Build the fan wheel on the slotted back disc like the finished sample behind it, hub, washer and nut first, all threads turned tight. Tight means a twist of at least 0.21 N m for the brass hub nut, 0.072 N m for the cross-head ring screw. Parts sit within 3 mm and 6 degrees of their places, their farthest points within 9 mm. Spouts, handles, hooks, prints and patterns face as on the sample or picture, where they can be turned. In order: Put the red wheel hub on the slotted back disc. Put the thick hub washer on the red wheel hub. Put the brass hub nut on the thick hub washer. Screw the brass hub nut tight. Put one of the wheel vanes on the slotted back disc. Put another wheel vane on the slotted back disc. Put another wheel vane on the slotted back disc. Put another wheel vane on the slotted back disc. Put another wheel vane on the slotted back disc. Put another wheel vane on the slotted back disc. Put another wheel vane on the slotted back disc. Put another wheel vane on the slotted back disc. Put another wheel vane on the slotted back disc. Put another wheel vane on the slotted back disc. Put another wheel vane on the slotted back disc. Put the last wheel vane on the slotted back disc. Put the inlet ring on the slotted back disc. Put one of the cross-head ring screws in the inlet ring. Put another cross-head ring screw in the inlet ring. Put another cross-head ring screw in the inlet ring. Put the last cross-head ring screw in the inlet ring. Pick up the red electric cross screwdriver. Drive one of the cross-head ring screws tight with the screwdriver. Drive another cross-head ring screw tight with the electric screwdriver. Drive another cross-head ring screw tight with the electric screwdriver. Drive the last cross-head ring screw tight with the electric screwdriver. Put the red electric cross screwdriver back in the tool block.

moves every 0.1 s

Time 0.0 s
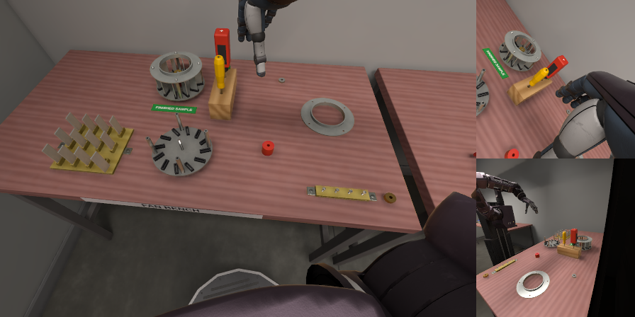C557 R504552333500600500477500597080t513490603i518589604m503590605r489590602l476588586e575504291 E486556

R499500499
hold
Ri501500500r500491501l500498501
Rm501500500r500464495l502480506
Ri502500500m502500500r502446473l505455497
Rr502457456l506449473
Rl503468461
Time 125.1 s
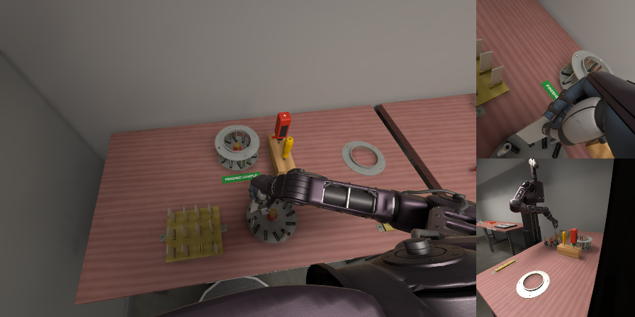C557 R512659315489598485452508587000t513534604i519546605m505545605r491535547l482535542e590599277 E486556

R499536499
R499527499
R499514499
hold
hold
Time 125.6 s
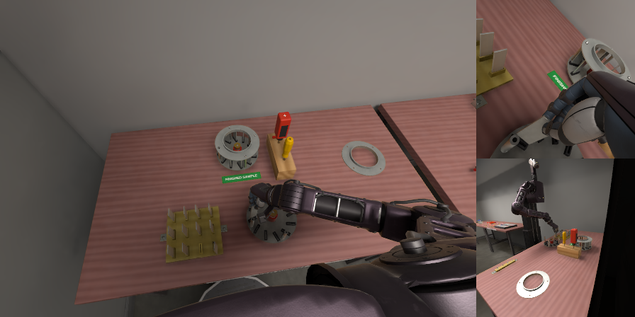C557 R512670315490598486452508587000t513534604i519546605m505545605r491535547l482535542e587603275 E486556

R499500500
hold
Rt500513495r500501500
R499503500500499500500
R499508500500498500500
R498513501500496500500
R498515501500496500500
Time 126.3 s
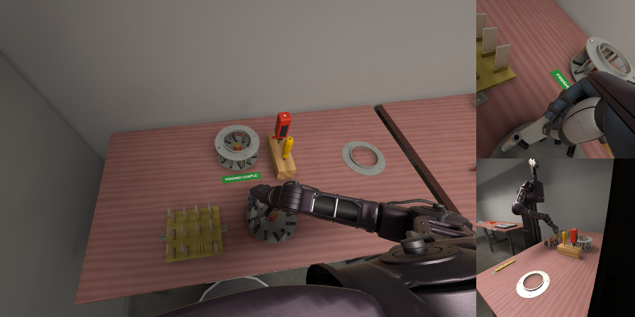C557 R512674315490598485449508586000t512534604i519546605m505545605r491536547l482535542e586604275 E486556

R498513501500497501500
hold
hold
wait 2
R499501500
hold
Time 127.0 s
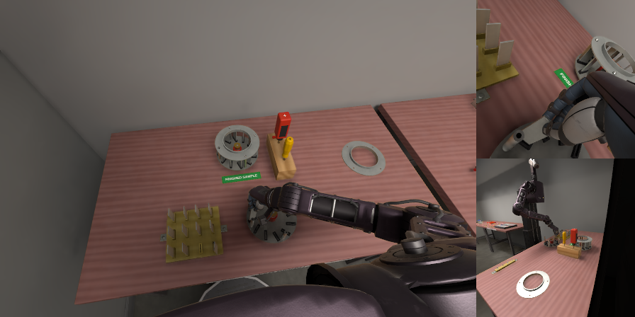C557 R512677315489598485447507585000t512534604i519546605m505545605r491536547l482535542e585605275 E486556

R499502500
R499502500
R499503500
R499502500
R500501500501500500500
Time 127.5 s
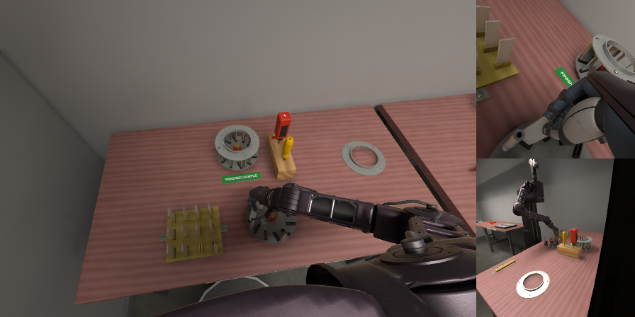C557 R512678315489598485447507585000t512534604i519546605m505545605r491536547l482535542e584606275 E486556

R501501500502500500500
R500502497505500499500e501502495
R498502494508500498500
R497502492510501497500
R497501493510500497500
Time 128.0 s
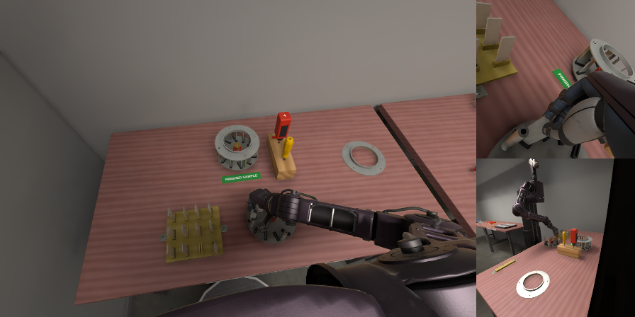C557 R512679314491599494448501585000t512534604i519546605m505545605r491536547l482535542e584608271 E486556

R497501493509499497500
R496502494508498497500
R497503495507497497500
R498503496504496498500
R499503498502496499500
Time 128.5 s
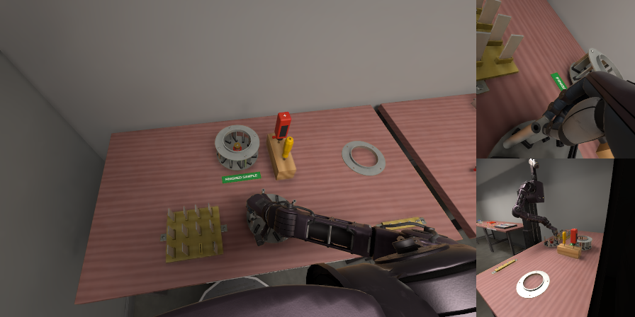C557 R511680312496600506444493583000t512534604i519546605m505545605r491536547l482535542e583611266 E486556

R499502499500497500500
hold
R499500500500501500500
hold
hold
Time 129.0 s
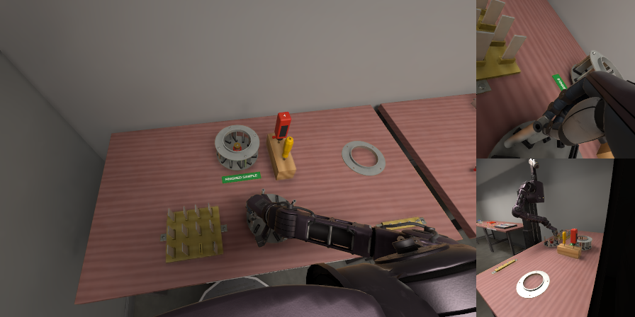C557 R511680312496600506443492582000t512534604i519546605m505545605r491536547l482535542e583611266 E486556

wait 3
R499500499500501500500t500511496i499494498m500495498
R500500499t500507498i500496499m500497499
Rt500502499i500499499m500499499
Rt500499500i500501500m500501500
Rt500497500i500503500m500503500
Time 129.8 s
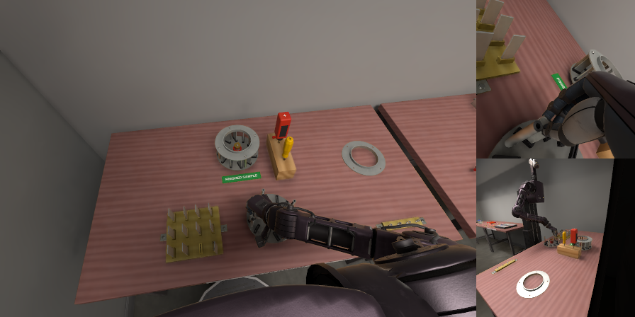C557 R511680311495600506444492583001t512533605i520547605m505546605r491536547l482535542e583611265 E486556

Rt500497500i500503500m500503500
hold
Rt500498500i500501500r500499502l500499501
Rm500501500r500498505l500498504
Rr500500504l500499503
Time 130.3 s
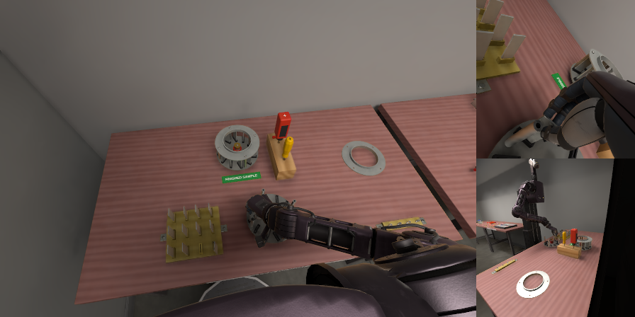C557 R511680311495600506444492583007t512530605i520550605m505549605r492535549l482534544e583611265 E486556

Rr500500503l501499505
Rm501501500r500500502
R498500501l501499503
R498498501t501495500i500505500m500505500r500500502
R499491500l500500501
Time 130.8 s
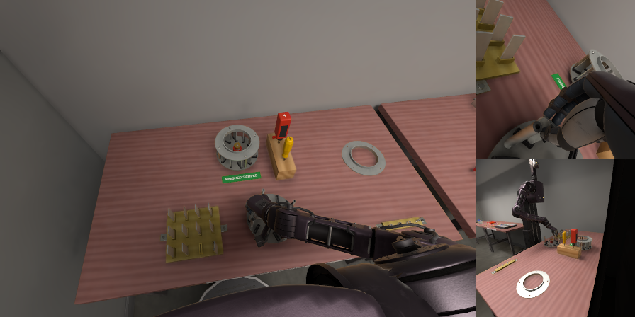C557 R511680312495600506444492583009t512529605i520550605m505551605r492534553l482533549e583611266 E486556

R499482499i500504500r500500502l500500501
R496470499t500498500m500501500
R492463499499498499500
R484471497499491499500r500499501
R476485496499484499500
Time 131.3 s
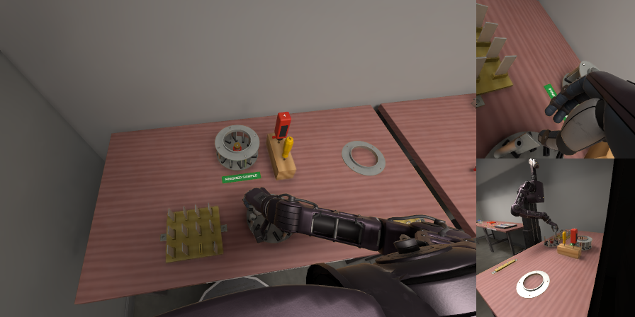C557 R509667311496600506441493580017t513525605i520554605m505554605r492534555l482533550e586607269 E486556

R471498495499479499500
R469501495500478499500
R470502494500478499500
R469502493499478499500
R470502494499478498500
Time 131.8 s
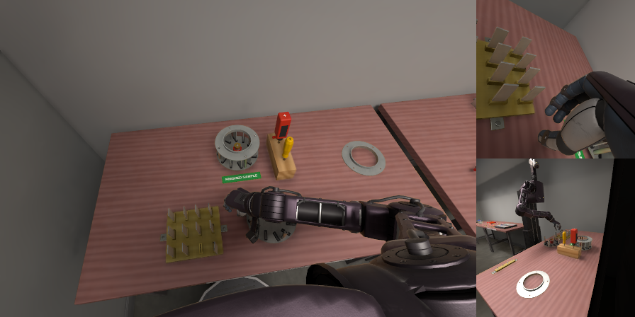C557 R495667308496600504416495555017t513524605i520554605m505554605r492533556l482533550e579607280 E486556

R470502494499478498500
R470502494499479499500e477494529
R469502494499479499500
R469502494500478499500
R470502494500478498500
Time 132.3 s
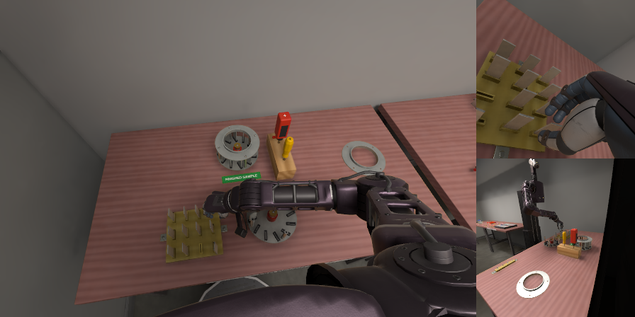C557 R481668306498600502402498521017t513524605i520554605m505554605r492533556l482533550e567605293 E486556

R470503494499478499500
R470504494499479499500
R471510494499481499500
R474516494500484499500
R482521495500490499500
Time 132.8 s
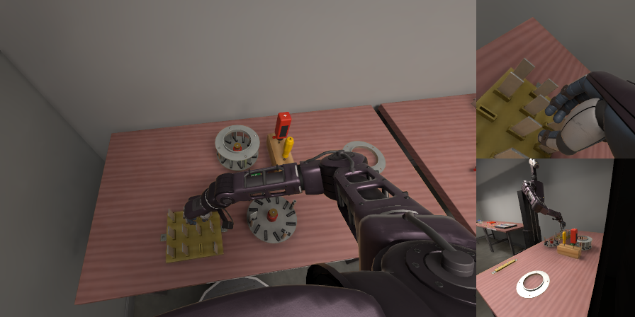C557 R467672303500600500401500489017t513524605i520554605m505554605r492533556l482533550e551602303 E486556

R491520497
R498514498500499500500
R499506499
R499501500500500500500
R499500499
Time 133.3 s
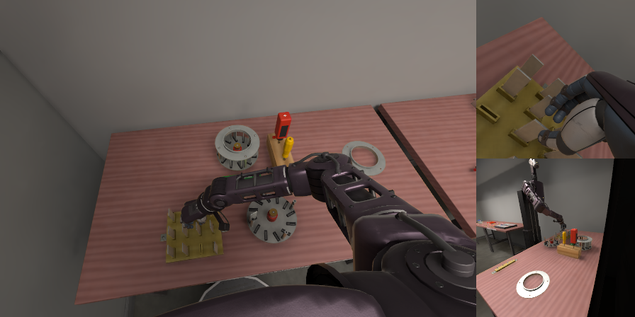C557 R465678303500600500401500484017t513524605i520554605m505554605r492533556l482533550e546603303 E486556

hold
hold
Re503509492
Re505515485
Re506518481
Re504515484
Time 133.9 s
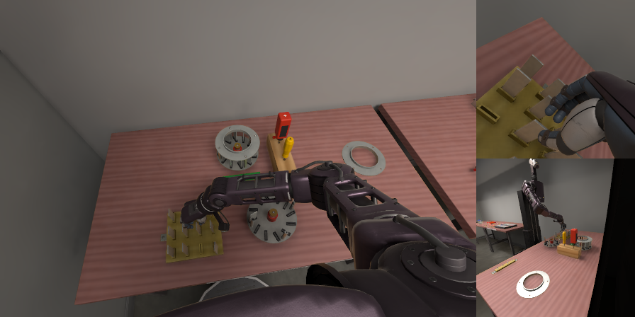C557 R465678302500600500401500485017t513524605i520554605m505554605r492533556l482533550e547607299 E486556

hold
hold
hold
R498504500
R497509499t500504500i500496500m500497500
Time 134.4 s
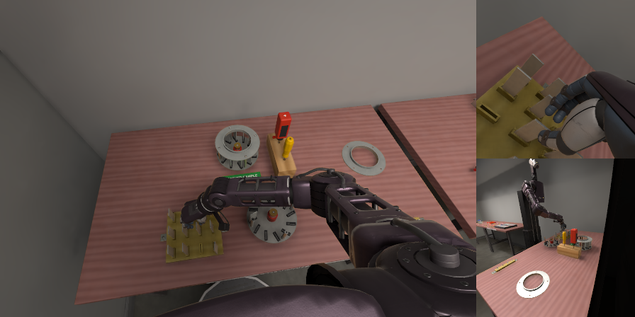C557 R465678303500600500401500484017t513525605i520554605m505554605r492533556l482533550e548610296 E486556

R497513499t500505499i500498500m500498500
R498512499t500503500i500497500m500497500
R499508500t500505499i500498499m500498499r500500499
Rt500499500i500499500m501500500r500501500
Rt500499500m500499500
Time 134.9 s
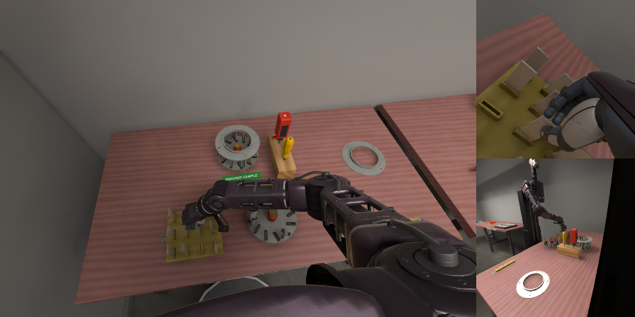C557 R465682303500600500401500485009t513529604i520551605m505551605r492534555l482533550e546611295 E486556

Rt500503501i500497501m500496501
Rt500503500i500496500
Rt500504500i500494500m500495500
Rt500505500i500494500m500494500r500499500
R499498499i500495500
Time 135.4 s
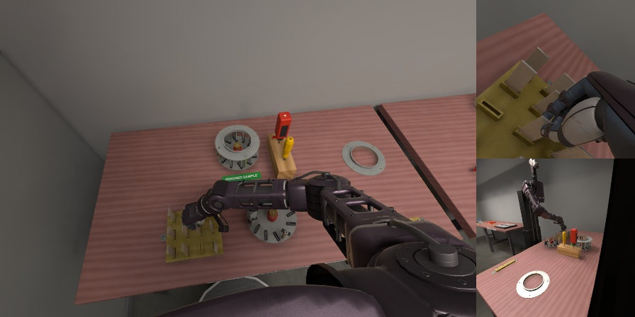C557 R464682303500600500401500485001t513532605i520545606m505545606r492534556l482533550e546611295 E486556

R499491499t500503499i500498499m500499499
R499482499t501509496i499496497m500497497r500500498l500500499
R499465500t501514494i498495497m499495496l500500498
R499450500t501514494i498494497m499494496r500500497l501500498
R500440500i498493498m499493497l501500498
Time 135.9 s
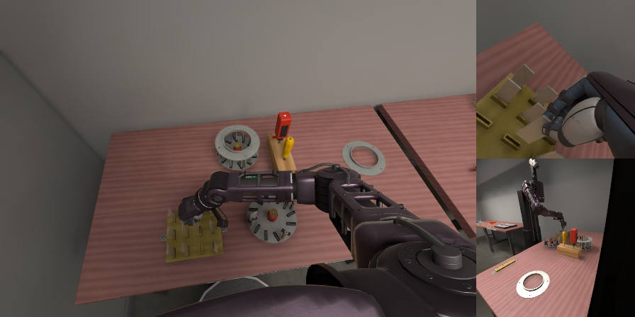C557 R464668302500600500401500485000t513534604i520545605m505545605r492533553l482533548e550608298 E486556

R501438499r500500498l501500498
R508441498500502500500i498492497m500493497r500500498l500500498
R518449498501505501500t502513495r500500498l500500498
R531465497503510503500
R542481497504515505500i499493497r500500498l500501498
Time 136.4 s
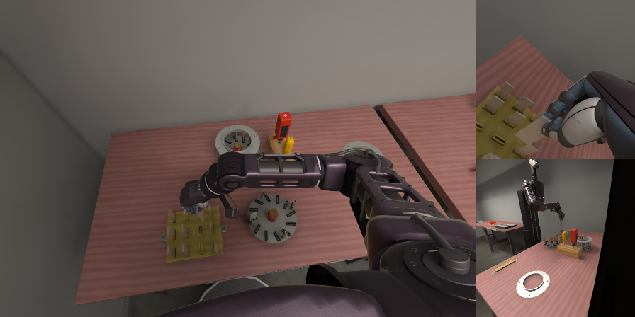C557 R473644302497600503400498494000t513534604i519544605m506544605r492533550l482533545e561599301 E486556

R548494495505519506500
R549499495506520506500
R548500495506520505500r500501499l500501499
R547500496506520505500
R548501496506520506500
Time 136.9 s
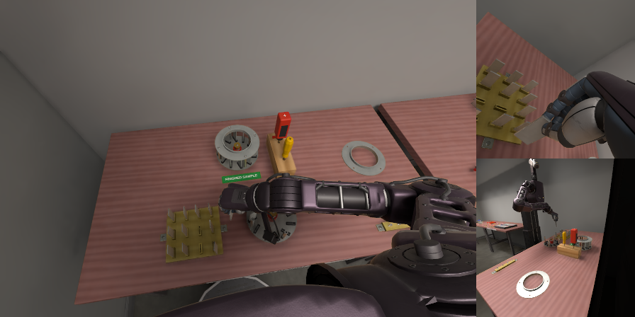C557 R496643301490598515404487526000t513534604i520544605m506544605r492534548l482535543e586597284 E486556

R548502496506520506500r500501499l500501499
R546508497506518505500
R540515497505516505500
R529526498503510503500
R517535499r499501499
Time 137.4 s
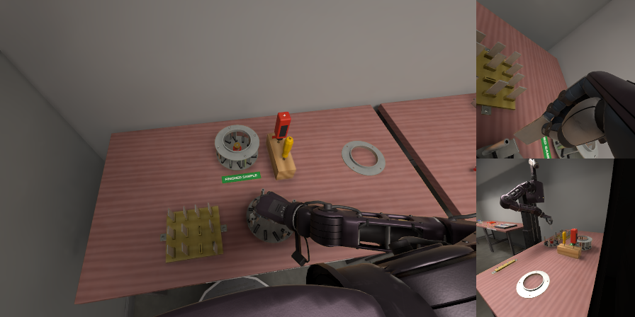C557 R515650300487596525415477547000t513534604i520544605m506544605r492535548l482535543e601589265 E486556

R507541500
R502543500
R499543500
R499542500
R499535500
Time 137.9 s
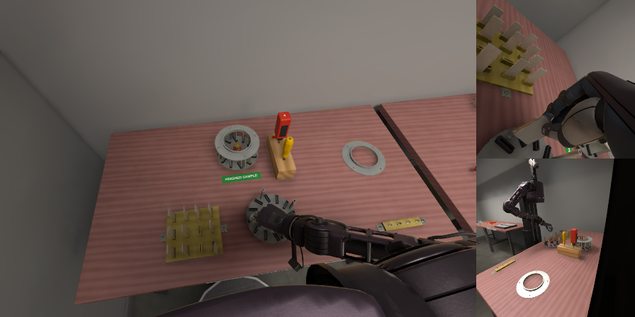C557 R517670300487596525415477547000t513534604i520544605m506544605r491536547l482535543e597599259 E486556

R499527500
R499515500
hold
hold
hold
